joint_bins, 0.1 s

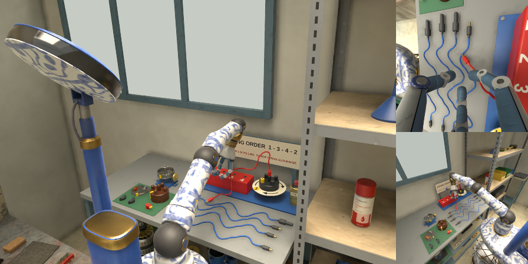R joints -9 57 -12 35 26 110 35, 589 119 143, -38 23 -90, 78 -45 -44, 26, tips 0 -21 147, 18 11 147, -19 10 146. Torso joints 479. Base. Camera -582 -553 879, 78 52 -36, 53 -84 -5

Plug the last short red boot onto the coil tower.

128 135 130 128 129 126 128 47 128 128 128 128 128 128 128 128 128 128 128 128 128
